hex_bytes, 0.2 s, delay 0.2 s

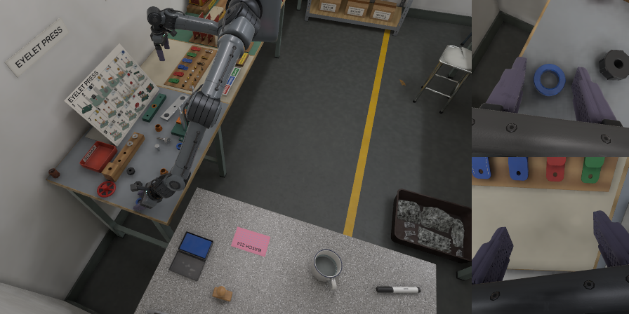R -427 984 1371, 0 100 0, -12 0 -99, 94. L -444 1100 534, -70 71 7, 9 0 100, 54. Base. Camera 1919, -3 83 56, 100 4 0

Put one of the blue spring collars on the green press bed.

800800800800800800000800800800800800800B56800800800
